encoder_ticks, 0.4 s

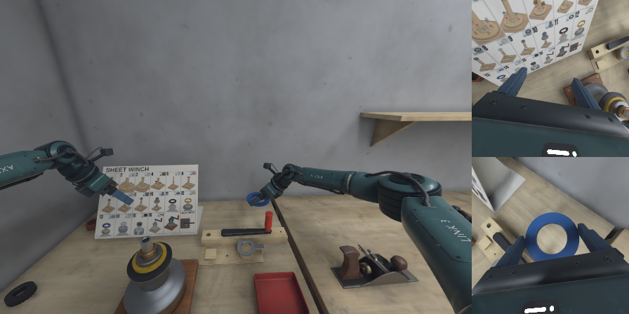R joints 94 47 -110 63 -56 40 -36, 672 -309 131, 52 39 -76, 61 -80 0, 103. L joints 105 31 -107 52 -57 64 -34, 674 205 236, 32 -40 -86, -76 -65 2, 88. Torso joints 431. Base. Head -18 19. Camera 118 -28 541, 90 -28 -33, -30 -95 0
3122,2582,792,2762,1414,2505,1633,103,3237,2398,825,2643,1401,2779,1663,88,431,0,0,2048,1849,2270

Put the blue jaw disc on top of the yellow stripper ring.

3274,2611,678,3016,1295,2445,1869,93,3238,2398,825,2644,1401,2779,1664,88,431,0,0,2048,1849,2270
